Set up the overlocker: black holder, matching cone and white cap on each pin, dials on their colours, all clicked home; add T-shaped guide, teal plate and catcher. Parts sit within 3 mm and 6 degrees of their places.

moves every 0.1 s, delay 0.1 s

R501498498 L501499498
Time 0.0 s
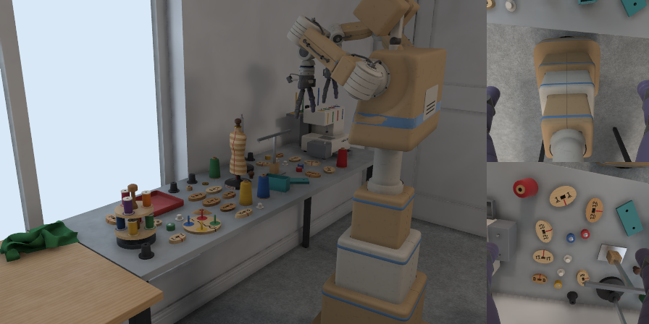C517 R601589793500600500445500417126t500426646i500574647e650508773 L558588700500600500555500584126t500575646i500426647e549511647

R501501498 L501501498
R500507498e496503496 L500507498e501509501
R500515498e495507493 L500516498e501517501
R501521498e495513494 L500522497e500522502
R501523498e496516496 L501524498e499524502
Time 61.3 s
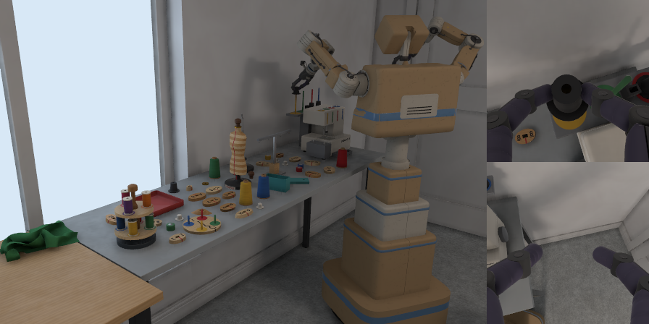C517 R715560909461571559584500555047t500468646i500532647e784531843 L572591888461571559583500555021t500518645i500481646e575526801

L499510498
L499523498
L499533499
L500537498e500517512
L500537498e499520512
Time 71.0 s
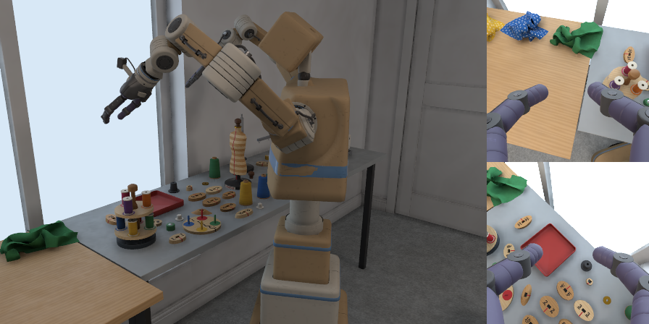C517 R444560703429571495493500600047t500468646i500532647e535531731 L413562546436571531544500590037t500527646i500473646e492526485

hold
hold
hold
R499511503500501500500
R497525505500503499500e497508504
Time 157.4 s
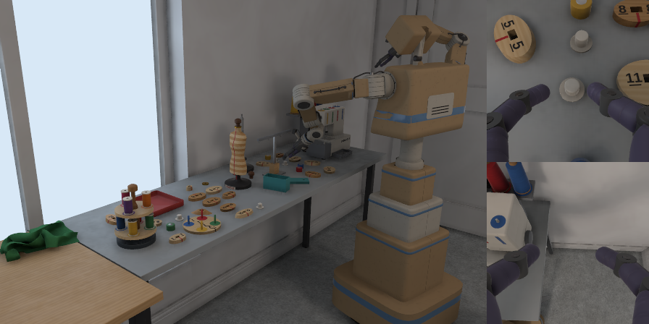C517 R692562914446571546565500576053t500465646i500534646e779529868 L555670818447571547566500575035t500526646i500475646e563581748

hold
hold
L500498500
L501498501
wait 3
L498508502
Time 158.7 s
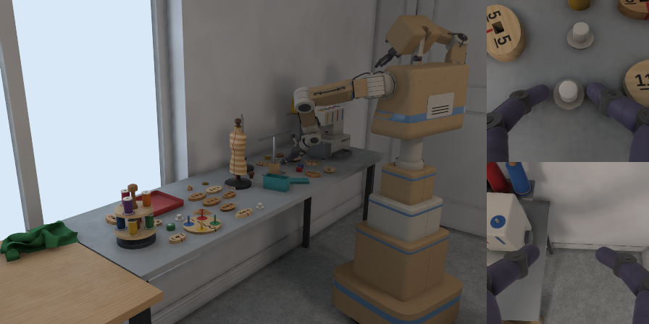C517 R692562914446571546565500576053t500465646i500534646e779529868 L553678821447571547566500575035t500526646i500475646e565585753

hold
Lt500496500i500505500
hold
Lt500496500
Lt500496500i500505500
Lt500496500i500505500
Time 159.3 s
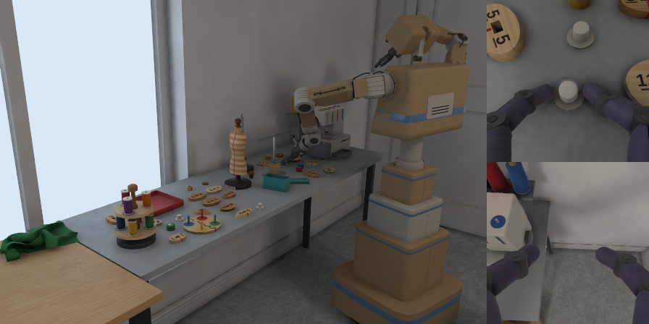C517 R692562914446571546565500576053t500465646i500534646e779529868 L553678821447571547566500575027t500523646i500479646e565585753

Lt500496500i500505500
Lt500496500i500505500
Lt500496500i500505500
Lt500499500i500501500
Lt500496498i500508496
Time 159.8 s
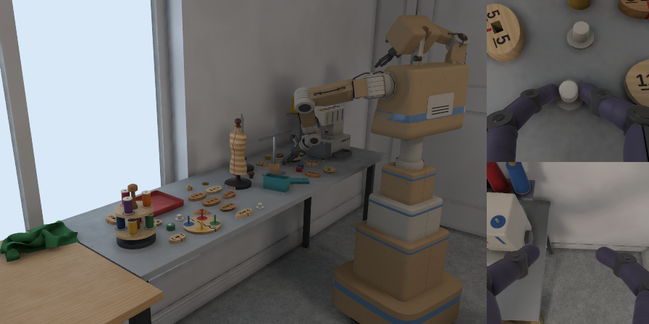C517 R692562914446571546565500576053t500465646i500534646e779529868 L553678821447571547566500575016t500517646i500485647e565585753

Lt500490496i500517493
Lt500486494i500523489
L501497499
L503489497
L506478496500501500500t500487495i500523489
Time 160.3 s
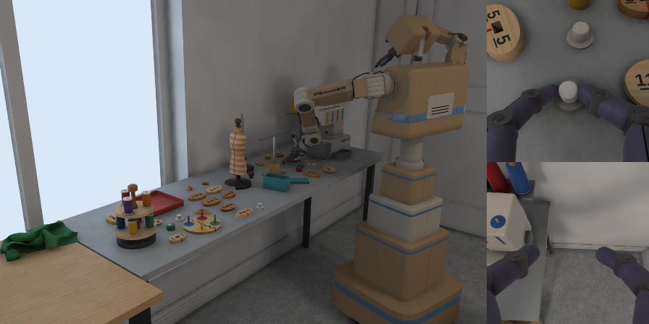C517 R692562914446571546565500576053t500465646i500534646e779529868 L553677821447571547566500575014t500516645i500485647e565585753

L512466499500502500500
L518459503500503500500
L518455510500504500500
L516454518500505500500
L513454523500505500500
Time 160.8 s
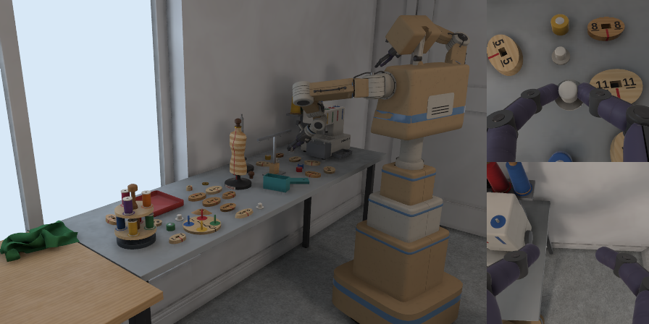C517 R692562914446571546565500576053t500465646i500534646e779529868 L560660822450571550570499572014t500516645i500485647e563577750

L512454526500505501500
L510455528499505501500
L509458528499505500500
L509457530500506500500e508474518
L509458530500506500500e509475517
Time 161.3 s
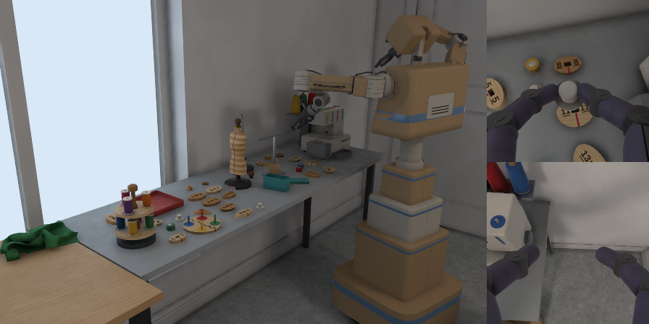C517 R692562914446571546565500576053t500465646i500534646e779529868 L566636837455571554577500564014t500516645i500485647e565565760

L508458531500506500500e510477516
L508458531500506500500e511478515
L507459530500506500500
L507459531501506500500
L508459531501505500500
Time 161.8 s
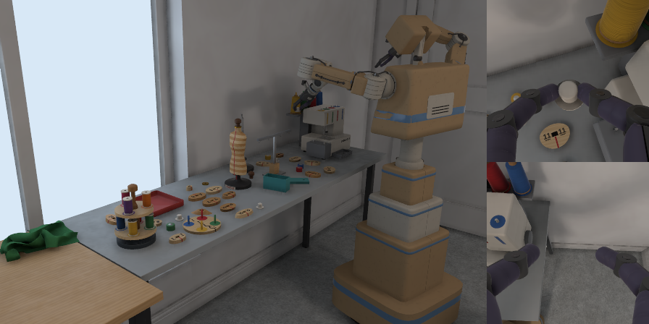C517 R692562914446571546565500576053t500465646i500534646e779529868 L570613855461571559584500555014t500516645i500485647e571552768

L508460531501505500500
L508460531501505500500
L507462530500505500500
L506469525500504500500
L505478518
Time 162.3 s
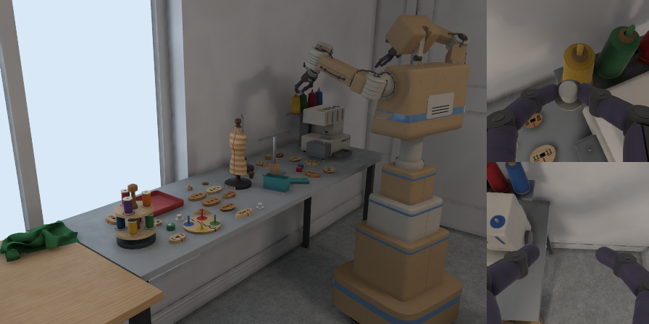C517 R692562914446571546565500576053t500465646i500534646e779529868 L575590874468571563589500545014t500516645i500485647e581542778

L502488509501501501500
hold
L499499498501500500500
Li500524488
hold
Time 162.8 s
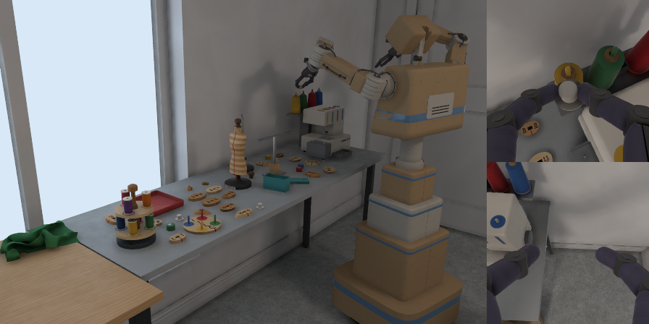C517 R692562914446571546565500576053t500465646i500534646e779529868 L576586878469571564590500544014t500516645i500485647e586540782

hold
L500499497
hold
L499499497
hold
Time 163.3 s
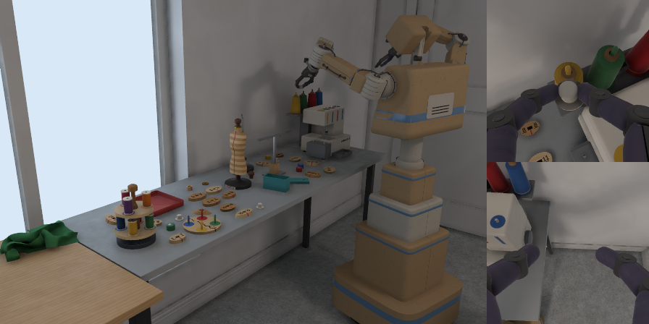C517 R692562914446571546565500576053t500465646i500534646e779529868 L576587878469571564590500544014t500516645i500485647e585540782

hold
hold
L495501508500500501500
L490503518500500502500
L490504519500500503500
L493506514
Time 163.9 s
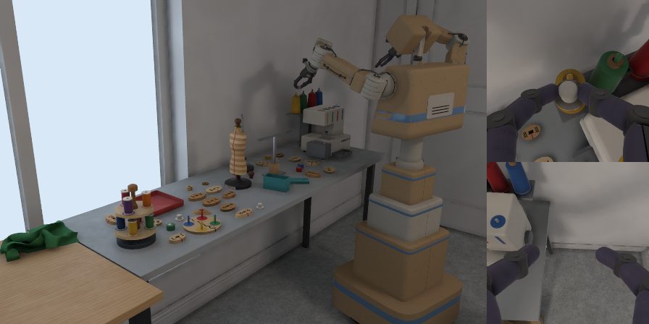C517 R692562914446571546565500576053t500465646i500534646e779529868 L574588882468570563590501544014t500516645i500485647e588541785

L495507508500500502500
L497508504
L499508501
L500507499501500500500
L500506498t500488496
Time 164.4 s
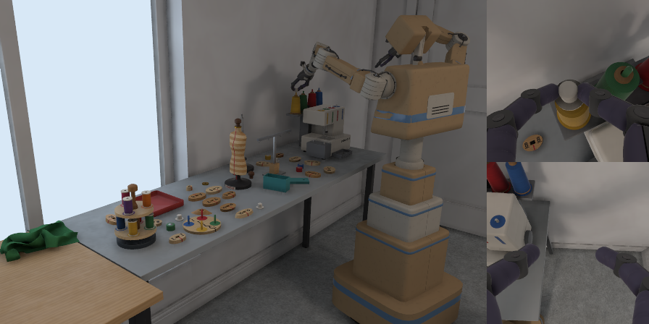C517 R692562914446571546565500576053t500465646i500534646e779529868 L571592888466570563590504544014t500516645i500485647e592544789

L500506497
L500504497
L500501498
hold
L500499498
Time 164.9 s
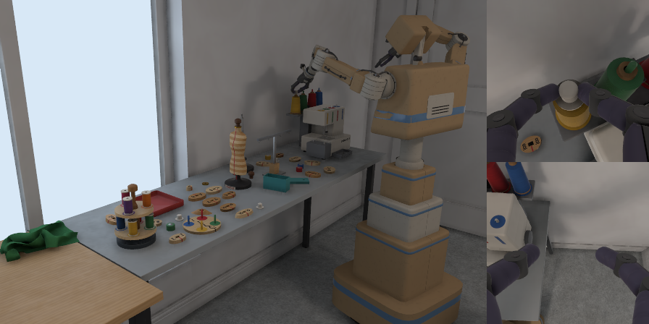C517 R692562914446571546565500576053t500465646i500534646e779529868 L571595888466570563590504544014t500516645i500485647e591546789

Lt500485494i500528485
L500502498t500478489i500537476
L500505498t500477489i500538475
L500508498t500475487i500538477
L499513498
L499517498
